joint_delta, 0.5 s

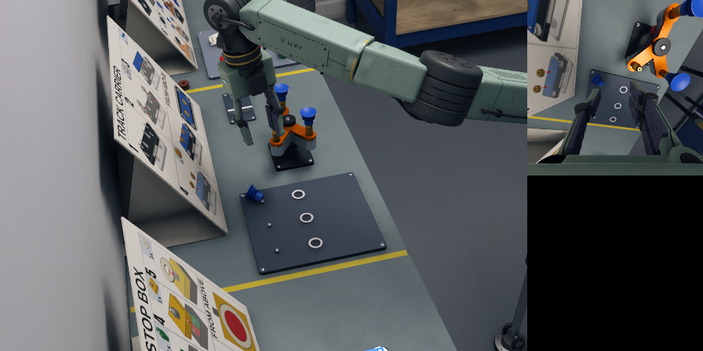R joints -25 117 90 68 63 107 31, 779 -104 140, -10 7 -99, -97 -24 8, 46. Torso joints 585. Camera 929 915 923, -11 -75 -66, -97 21 -8

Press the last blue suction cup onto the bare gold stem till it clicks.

R563452600394528484255500
